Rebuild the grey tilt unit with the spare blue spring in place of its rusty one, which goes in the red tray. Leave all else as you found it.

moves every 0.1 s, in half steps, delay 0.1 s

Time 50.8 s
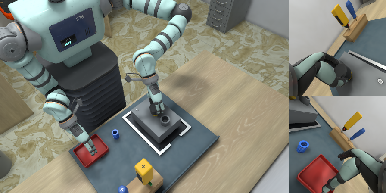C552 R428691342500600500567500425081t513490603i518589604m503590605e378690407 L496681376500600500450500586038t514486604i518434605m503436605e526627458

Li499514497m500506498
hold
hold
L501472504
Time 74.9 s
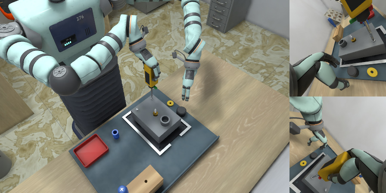C552 R493652395499600499567500426036t513514604i518562605m504563605e428615357 L529683395500600500517500599052t513493604i518429605m504428605e530615487

hold
hold
R498504500
hold
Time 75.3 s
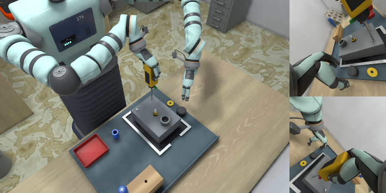C552 R493652395499600499567500426036t513514604i518562605m504563605e428615357 L529683395500600500517500599052t513493604i518429605m504428605e530615487

hold
R496504499
hold
hold
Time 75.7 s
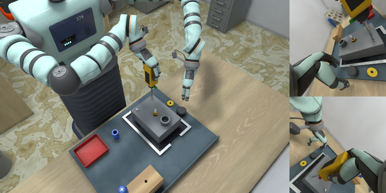C552 R493652395499600499567500426036t513514604i518562605m504563605e428615357 L529683395500600500517500599052t513493604i518429605m504428605e530615487

hold
hold
R498504500
hold
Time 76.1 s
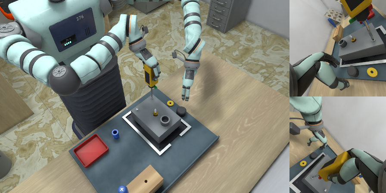C552 R493651395499600499567500426036t513514604i518562605m504563605e428615357 L529683395500600500517500599052t513493604i518429605m504428605e530615487

hold
R496504499
hold
Rt502531491
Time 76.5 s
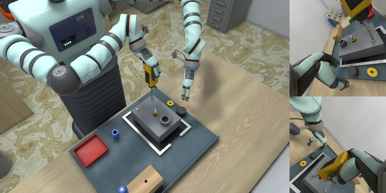C552 R493651395499600499567500426036t513514604i518562605m504563605e428614357 L529683395500600500517500599052t513493604i518429605m504428605e530615487

hold
hold
hold
hold
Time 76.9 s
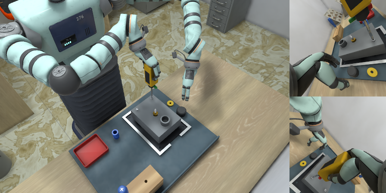C552 R493651395499600499567500426036t513514604i518562605m504563605e428614357 L529683395500600500517500599052t513493604i518429605m504428605e530615487

hold
hold
hold
R496506499
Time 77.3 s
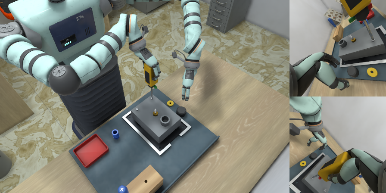C552 R493651395499600499567500426036t513514604i518562605m504563605e428614357 L529683395500600500517500599052t513493604i518429605m504428605e530615487

hold
hold
R498506502
hold
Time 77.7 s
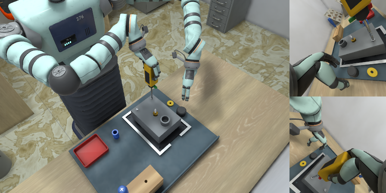C552 R493651395499600499567500426036t513514604i518562605m504563605e428614357 L529683395500600500517500599052t513493604i518429605m504428605e530615487

hold
hold
hold
R496506499
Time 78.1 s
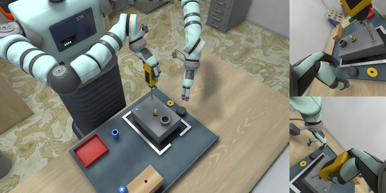C552 R493651395499600499567499426036t513514604i518562605m504563605e428614357 L529683395500600500517500599052t513493604i518429605m504428605e530615487

hold
hold
hold
hold
